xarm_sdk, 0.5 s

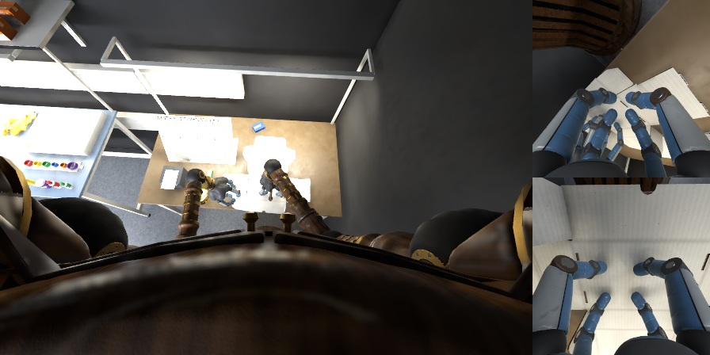R 449 -21 18, -1 -2 -100, 75 66 -2, 69, tips 0 -48 177, 42 0 176, 0 41 176, -43 0 176. L 381 193 65, -2 -46 -89, 5 89 -46, 29, tips 0 25 179, 24 0 179, 0 -24 179, -24 0 179. Base. Head 2 69. Camera 86 3 1111, 36 1 -93, 3 -100 0
right.set_servo_cartesian([448.6, -21.1, 18.4, -178.9, 0.2, 131.5])
right.set_gripper_position(301)
right.move_thumb(0.0, -47.7, 177.4)
right.move_index(42.4, 0.1, 176.1)
right.move_middle(0.1, 41.0, 175.6)
right.move_ring(-43.3, -0.1, 176.4)
left.set_servo_cartesian([381.0, 192.8, 65.1, -152.6, 0.3, 176.8])
left.set_gripper_position(128)
left.move_thumb(0.0, 24.8, 178.7)
left.move_index(24.4, -0.3, 178.8)
left.move_middle(-0.2, -24.2, 178.6)
left.move_ring(-24.4, 0.0, 178.6)
base.move(0.0, 0.0, 0.0)
head.move(1.6, 68.7)

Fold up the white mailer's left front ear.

right.set_servo_cartesian([448.0, -20.9, 7.3, -179.9, 0.1, 131.7])
right.set_gripper_position(337)
right.move_thumb(0.0, -47.9, 178.8)
right.move_index(47.4, 0.3, 177.9)
right.move_middle(0.1, 48.1, 178.1)
right.move_ring(-48.1, -0.4, 178.0)
left.set_servo_cartesian([355.1, 191.6, 26.0, -152.0, 0.1, 176.8])
left.set_gripper_position(129)
left.move_thumb(0.0, 25.5, 179.5)
left.move_index(24.3, -0.3, 178.9)
left.move_middle(-0.2, -24.5, 178.7)
left.move_ring(-24.7, 0.0, 178.7)
head.move(1.5, 68.6)
